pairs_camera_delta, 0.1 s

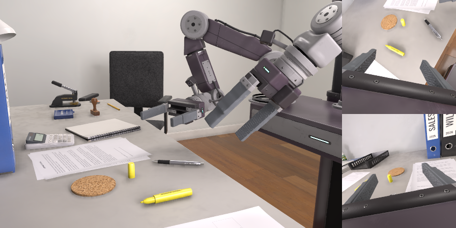R -34 12 909, -68 24 -70, -73 -14 67, 110. L 115 26 637, -66 68 31, 62 27 73, 110. Camera 329, 0 -97 -23

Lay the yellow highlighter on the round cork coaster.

R: position x=-6 y=+4 z=-10 rotation rx=+3.0 ry=-1.6 rz=-2.0 | L: position x=-8 y=+7 z=+3 rotation rx=+2.0 ry=-4.2 rz=-4.1
